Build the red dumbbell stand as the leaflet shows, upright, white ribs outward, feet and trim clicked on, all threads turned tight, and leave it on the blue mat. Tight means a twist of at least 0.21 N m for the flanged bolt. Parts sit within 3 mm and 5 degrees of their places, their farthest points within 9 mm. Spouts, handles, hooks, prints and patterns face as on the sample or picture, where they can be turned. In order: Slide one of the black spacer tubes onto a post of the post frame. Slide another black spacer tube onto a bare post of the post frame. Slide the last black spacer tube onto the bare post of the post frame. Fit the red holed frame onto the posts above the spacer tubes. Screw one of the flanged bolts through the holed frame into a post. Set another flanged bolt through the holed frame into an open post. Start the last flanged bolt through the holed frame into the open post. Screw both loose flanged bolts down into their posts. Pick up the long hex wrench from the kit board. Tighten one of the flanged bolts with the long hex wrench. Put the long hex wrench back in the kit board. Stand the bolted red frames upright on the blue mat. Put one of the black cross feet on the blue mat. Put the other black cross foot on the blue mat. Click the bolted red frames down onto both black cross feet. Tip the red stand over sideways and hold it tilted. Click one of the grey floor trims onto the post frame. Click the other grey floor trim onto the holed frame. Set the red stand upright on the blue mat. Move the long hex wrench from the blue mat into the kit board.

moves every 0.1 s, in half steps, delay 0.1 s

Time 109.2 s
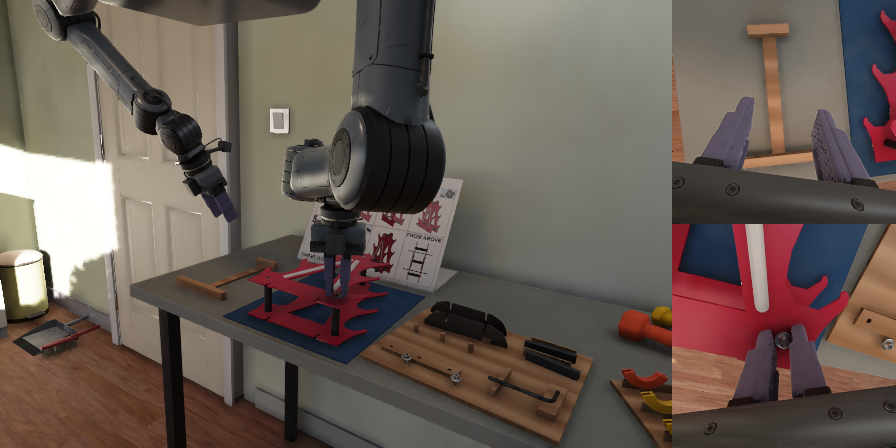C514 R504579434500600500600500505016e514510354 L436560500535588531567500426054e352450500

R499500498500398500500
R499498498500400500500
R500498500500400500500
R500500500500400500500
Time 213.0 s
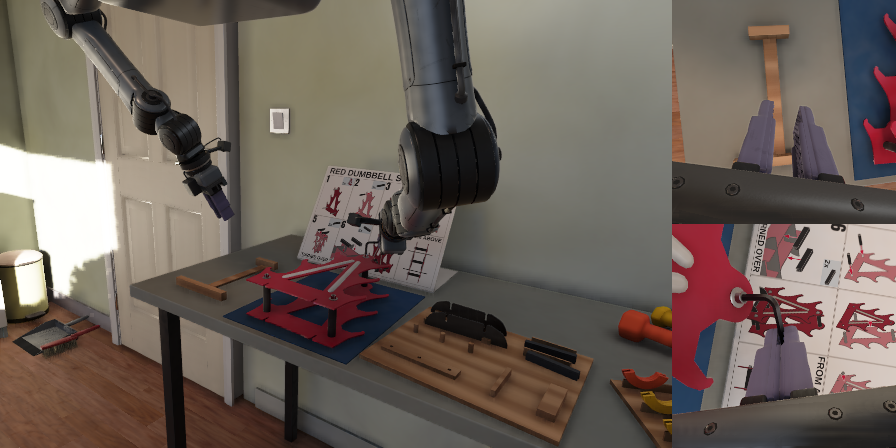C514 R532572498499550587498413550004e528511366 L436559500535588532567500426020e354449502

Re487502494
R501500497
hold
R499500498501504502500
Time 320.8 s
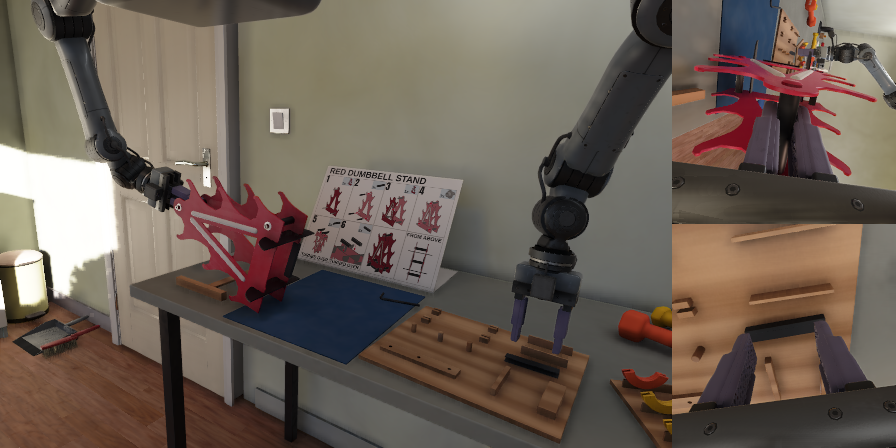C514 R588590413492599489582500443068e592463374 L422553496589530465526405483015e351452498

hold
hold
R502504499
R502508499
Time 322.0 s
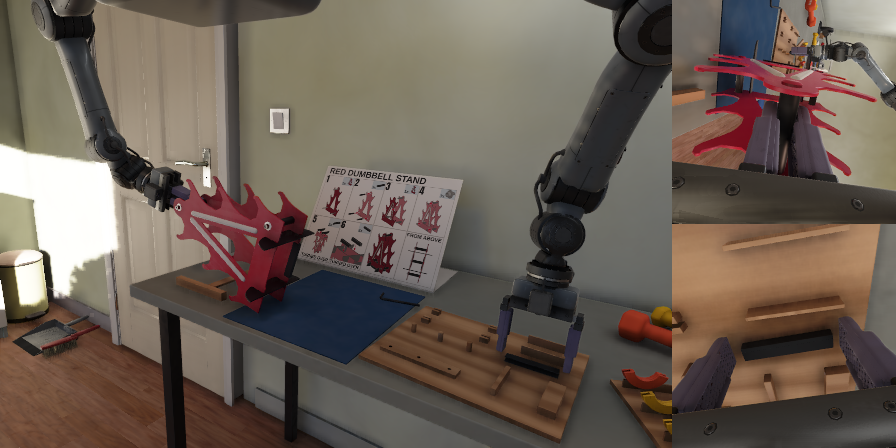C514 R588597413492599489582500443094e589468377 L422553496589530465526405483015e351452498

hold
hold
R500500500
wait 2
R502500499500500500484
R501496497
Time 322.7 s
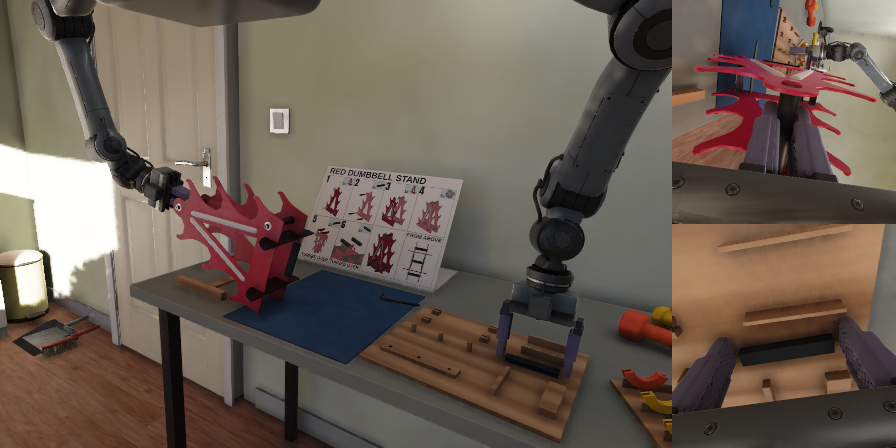C514 R588598413492599489582500443094e589469378 L422553496589530465526405483015e351452498

R501484497
R503472501
R505468504504500495500
R506470506511500491500
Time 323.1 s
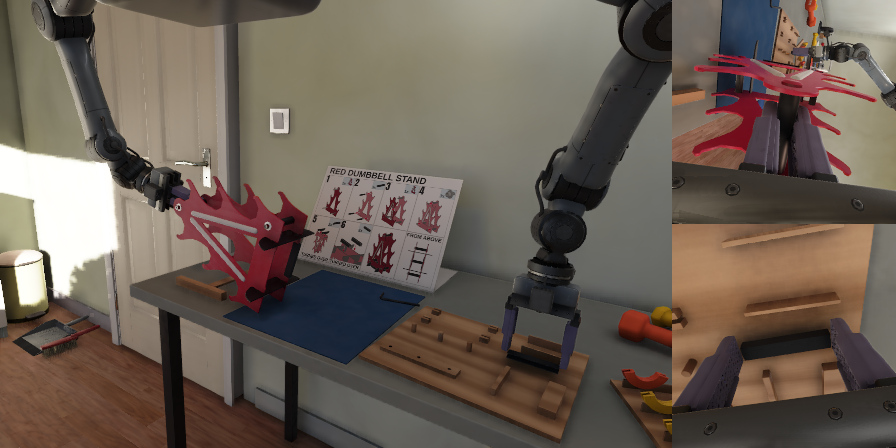C514 R588593413493599490582500443080e591465375 L422553496589530465526405483015e351452498

R511482510525500483500
R518492517537502476500e504476441
R520496518544502469500
R523492523551502465500
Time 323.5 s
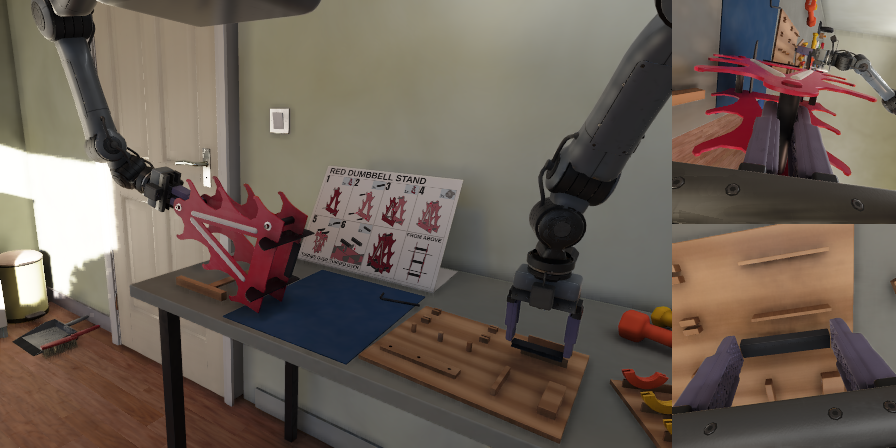C514 R592590417511598515582500442080e592460362 L422553496589530465526405483015e351452498

R524490521553502464500
R525486522552502462500
R525486522552502462500
R523488519550500463500
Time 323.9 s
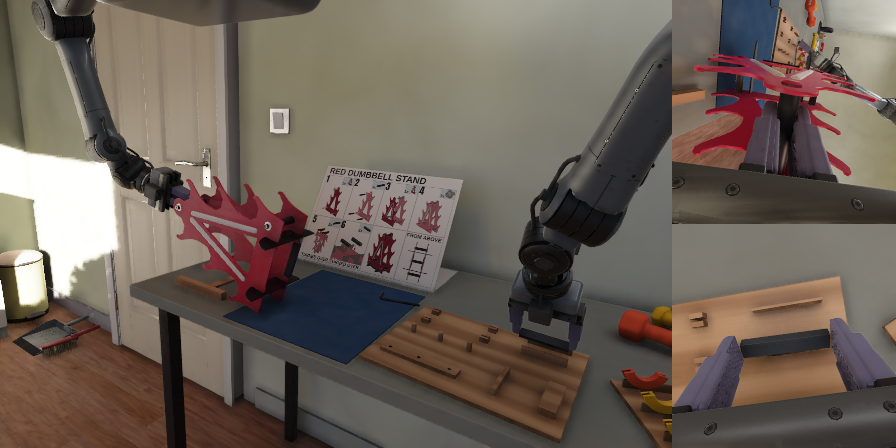C514 R597588422536579549581500441080e588465355 L422553496589530465525405483015e351452498

R517496513543500467500
R512508509536500474500
R506524506526500482500
R502532503518500487500
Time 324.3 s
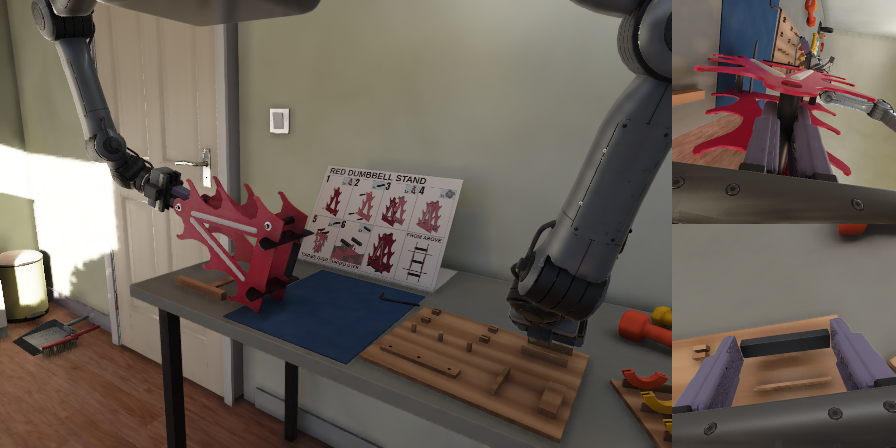C514 R600590424550555567580500441080e579480358 L422553496589530465525405483015e351452498

R499528503509500492500
R501518502505500497500
R503512501
R502508499
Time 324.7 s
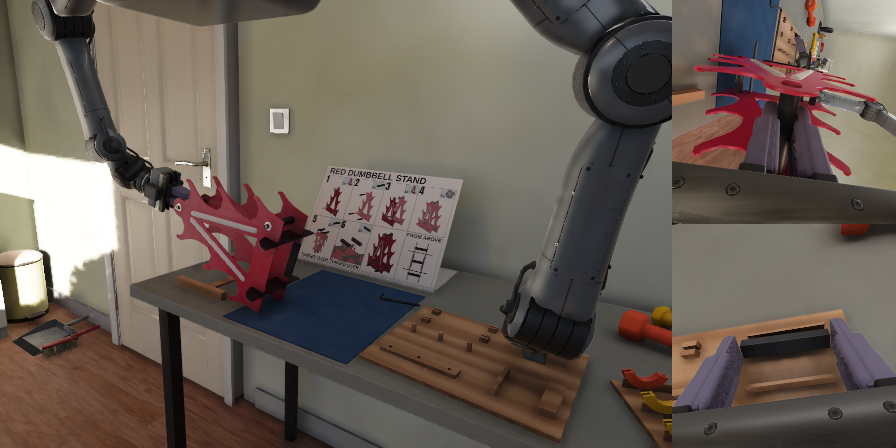C514 R600594424551550570581500441080e573488360 L422553496589530465525405483015e351452498

R502504499
R502500499499502498500
hold
R501500502
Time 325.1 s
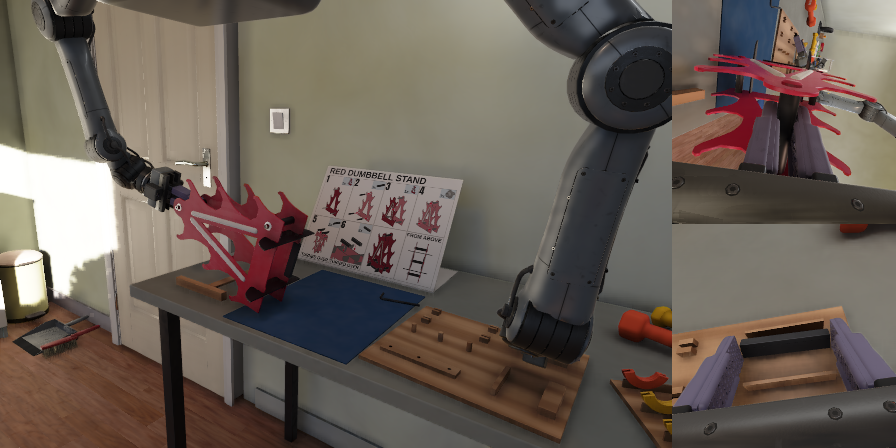C514 R600595424552550569580500440080e572488361 L422553496589530465525405483015e351452498

hold
R500498500
hold
R502498499
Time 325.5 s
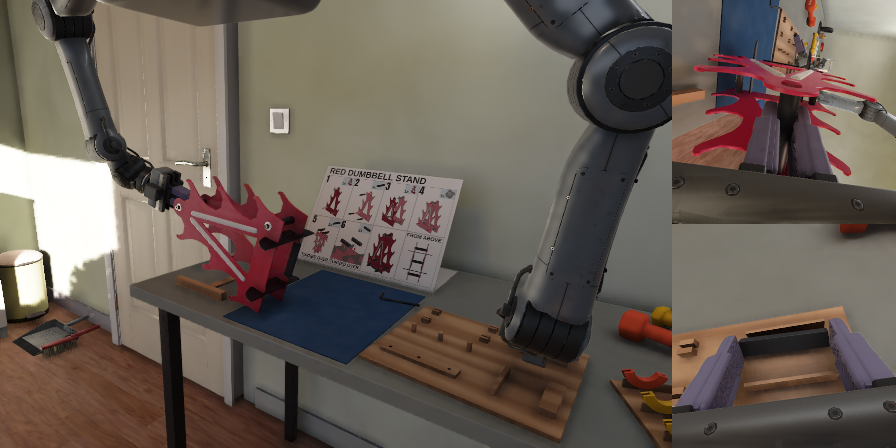C514 R599595424552550569580500440078e572488361 L422553496589530465525405483015e351452498

R502498499
hold
L500494500
hold
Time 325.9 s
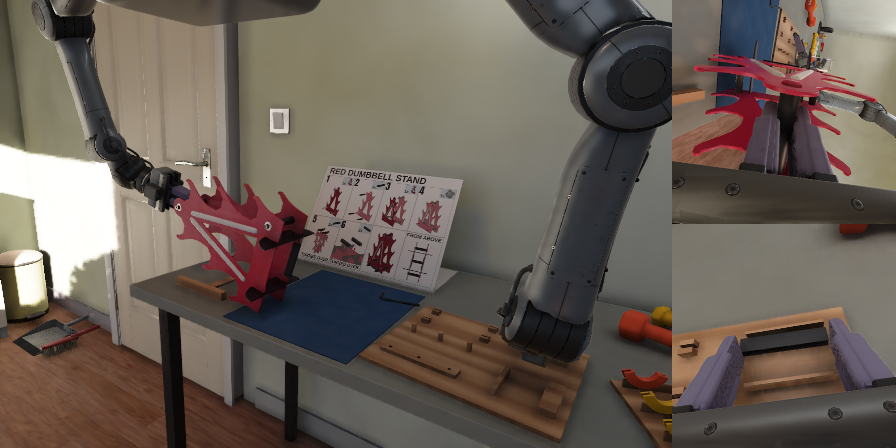C514 R600595424552550569580500440078e573488360 L422553496589530465526405483015e351451498

L498496501
hold
hold
R499500503500500500516
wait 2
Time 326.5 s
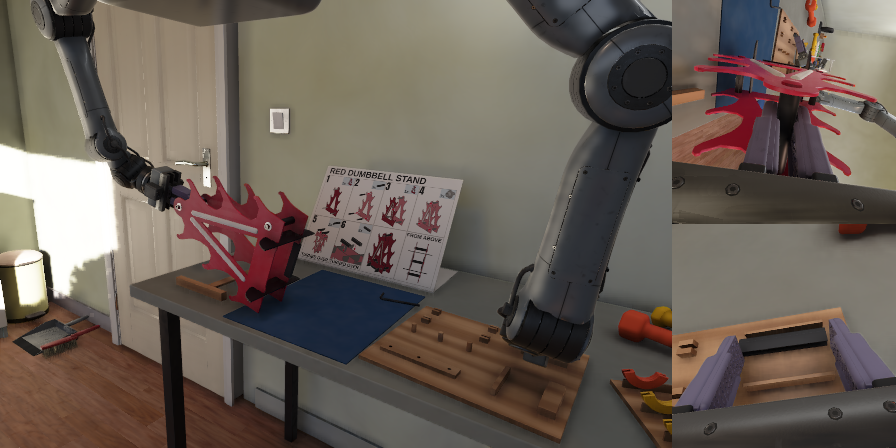C514 R600594424552550569580500440078e573488360 L422553496589530465526405483015e351451498

hold
hold
hold
R500498500
R500486500
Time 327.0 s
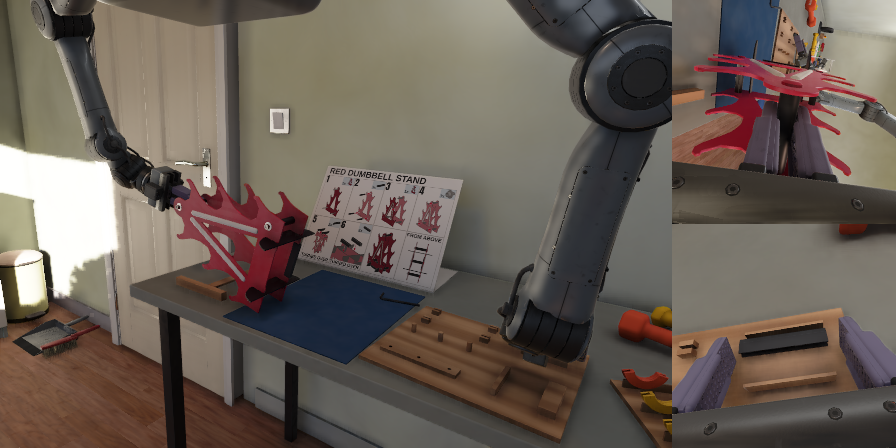C514 R600594424552550569580500440094e573488360 L422553496589530465526405483015e351451498

R500480500497500502500
R502486503489500509500
R503498505480500517500
R505504509467502527500
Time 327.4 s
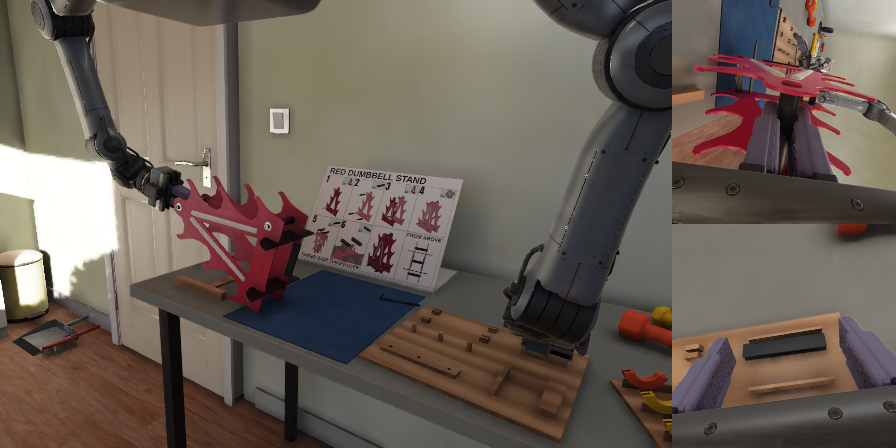C514 R600592425549559565580500440094e579480358 L422553496589530465526405483015e351451498

R501508509457502533500
R501508509452500536500e546432519
R501510506451500539500e537448534
R503508505451500539500
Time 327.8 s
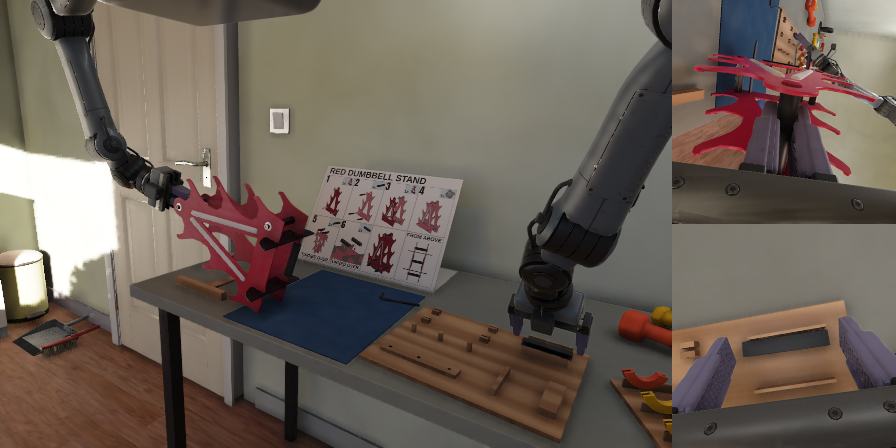C514 R601593426530587539580500439094e589466362 L422553496589530465526405483015e351451498

R501506502449500540500
R502502503448502538500
R500500504453502535500
R499502505463502527500
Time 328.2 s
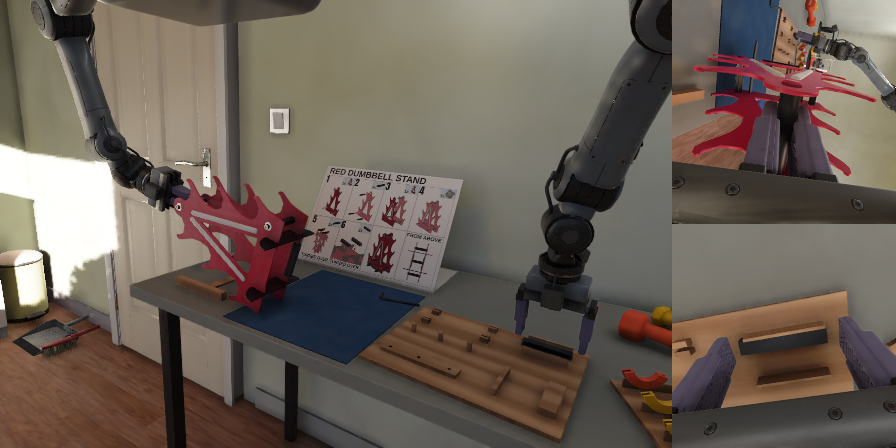C514 R601594427503600505579500439094e590466377 L422553496589530465526405483015e351451498

R498506501472502519500
R498512501484502512500
R498520501
R498520501
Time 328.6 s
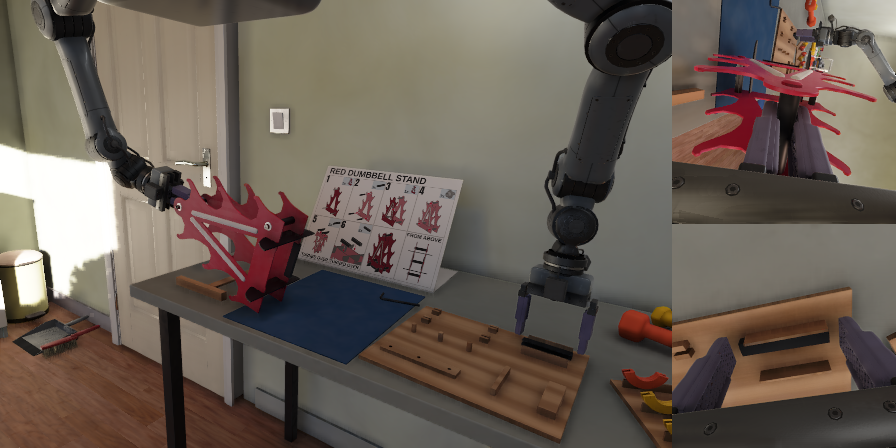C514 R601597427493599492578500438094e587470389 L422553496589530465526405483015e351451498

R498516501
R501510502
hold
hold
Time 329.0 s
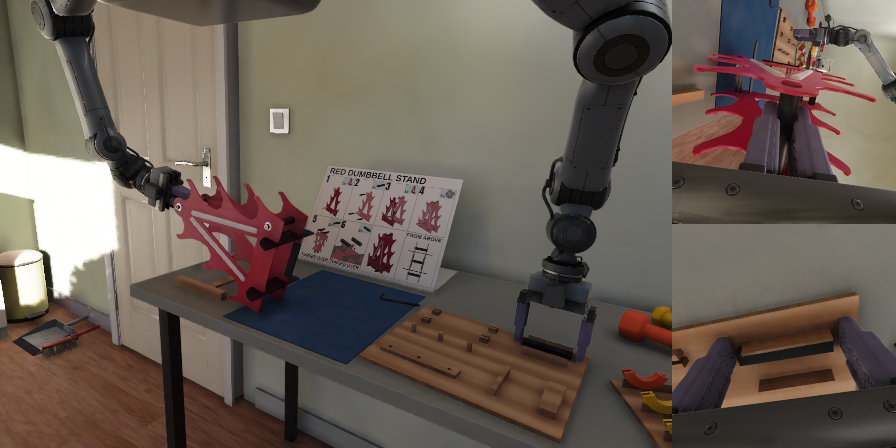C514 R601599427494599492579500438094e586472390 L422553496589530465526405483015e351451498

hold
hold
R498502501
R497502502
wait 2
R498502501500500500486
R498498501
R500490500
R499476498
R497466495
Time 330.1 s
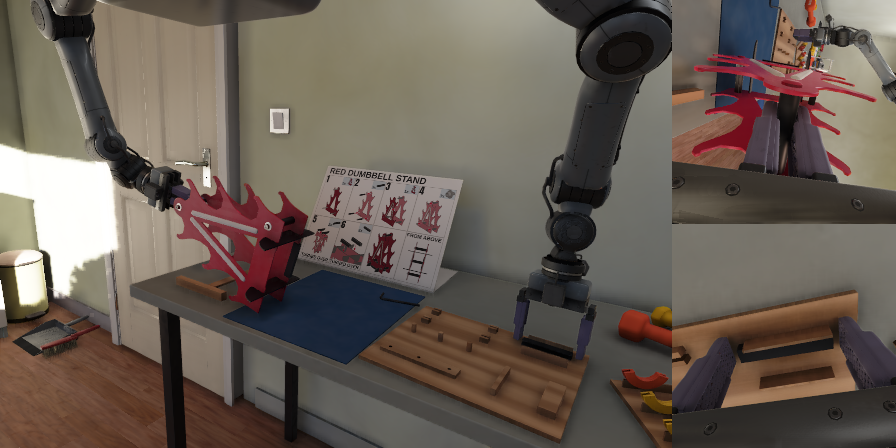C514 R601596427494599492579500438083e587470388 L422553496589530465526405483015e351451498

R496470489507498496500
R491480482515496491500
R485492467526496485500
R483496461534496479500
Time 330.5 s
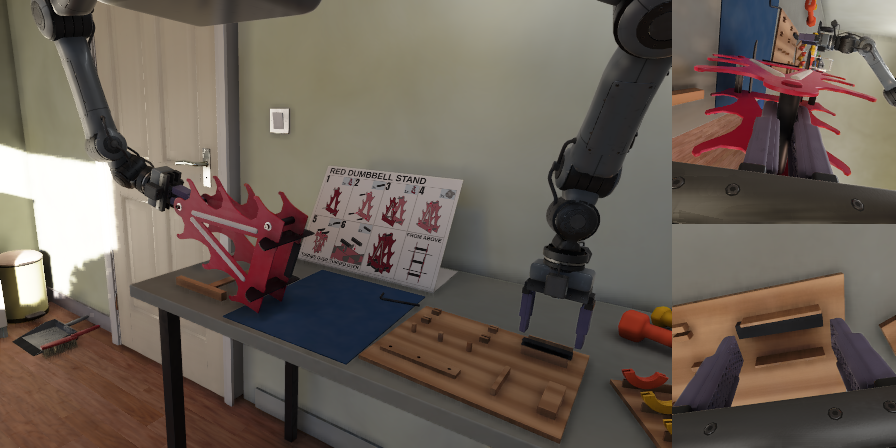C514 R599591423501600503580501440080e591464374 L422553496589530465526405483015e351451498

R477496451541494475500
R473494448546492472500
R473492444548492471500e477494404
R476490444550494470500e467512417
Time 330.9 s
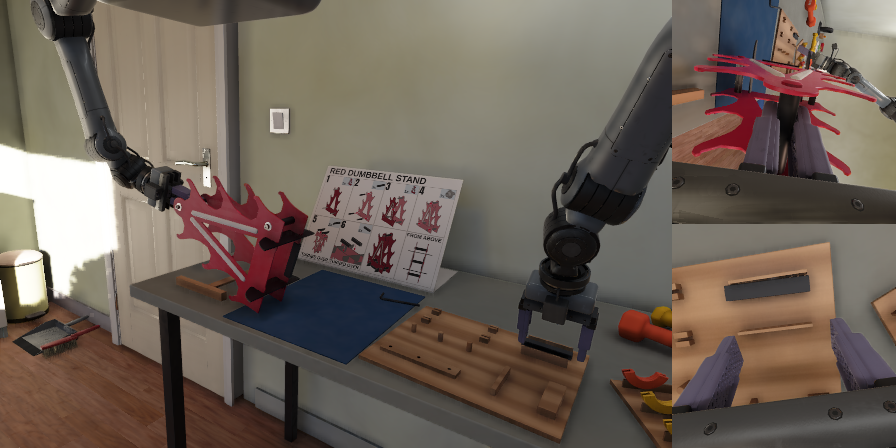C514 R594590411520592535583503445080e589459351 L422553496589530465526405483015e351451498

R477490442550494470500e459532436
R476488440550492467500
R477486442549492468500
R476486444545492470500
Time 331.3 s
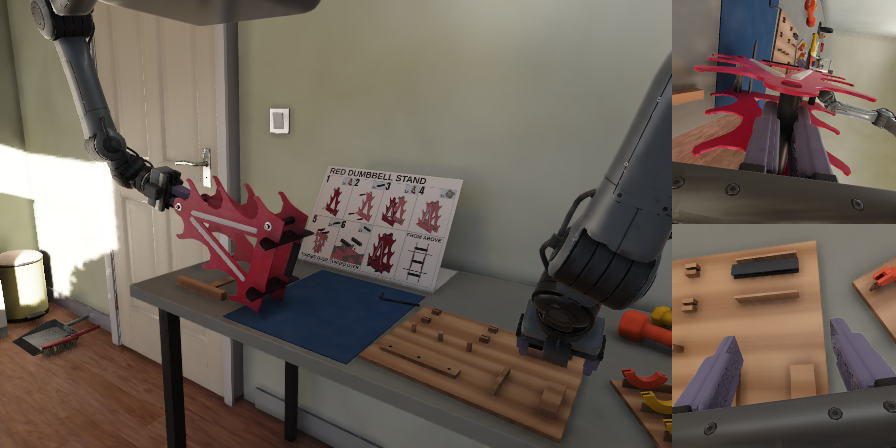C514 R589587398535567565587503450080e580469341 L422553496589530465525405483015e351451498

R478492455540494474500
R481504469533494478500
R487516487527494483500
R493526497521496488500
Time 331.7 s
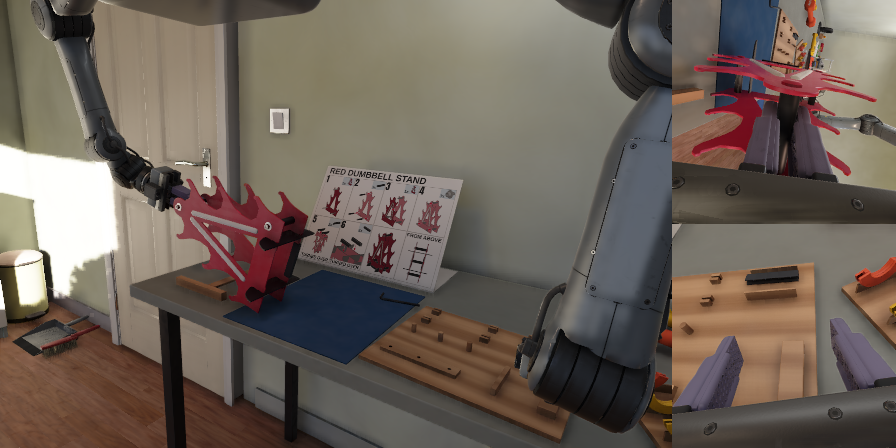C514 R586588391541542581589501455080e564486340 L422553496589530465525405483015e351451498

R496528500512500493500e426558505
R497522499e451534499
R501514497501500497500e472518500
R503510501e484510500
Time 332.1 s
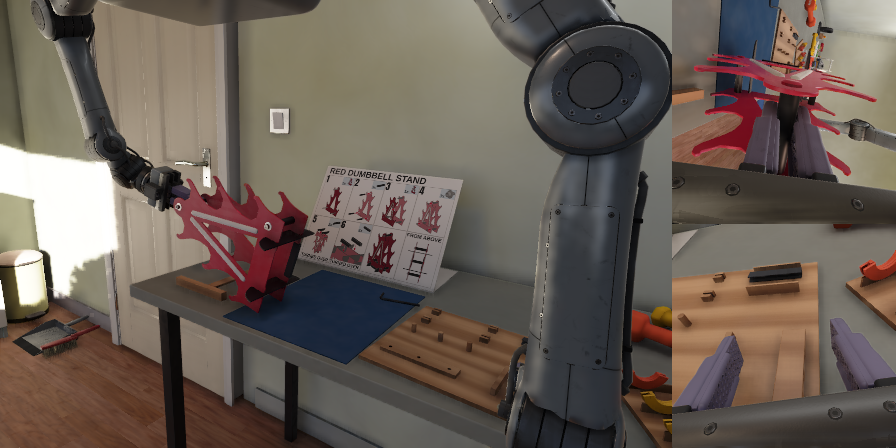C514 R585592391542536584590500455080e552495341 L422553496589530465525405483015e351451498

hold
hold
R501498502500500500514
R498492501
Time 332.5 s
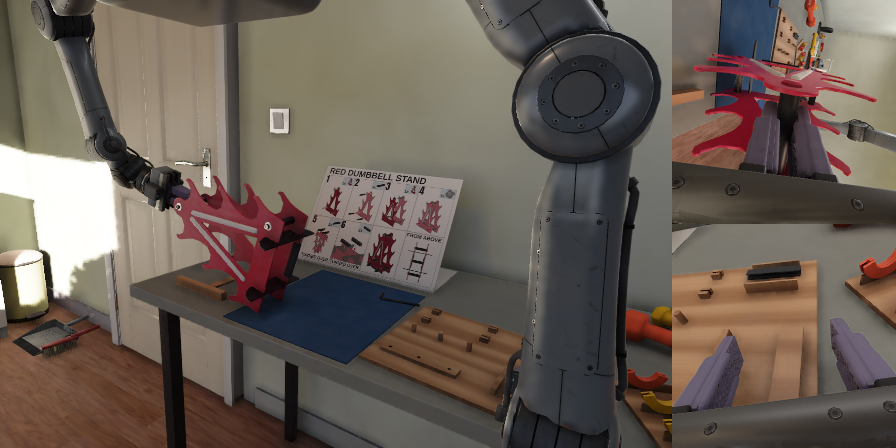C514 R585593391542536584590500456080e552496340 L422553496589530465525405483015e351451498

R499482503
R503474505497502502500e539460476
R506474510492502507500
R511486522484502512500
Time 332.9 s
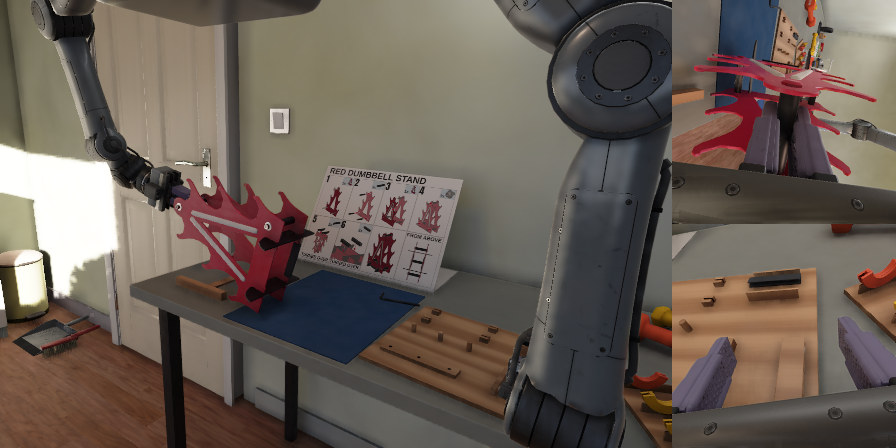C514 R586588392542539582589500454094e560488336 L422553496589530465525405483015e351451498

R513502534474504515500
R519510547464506522500
R520514553456506529500
R524512556453506531500
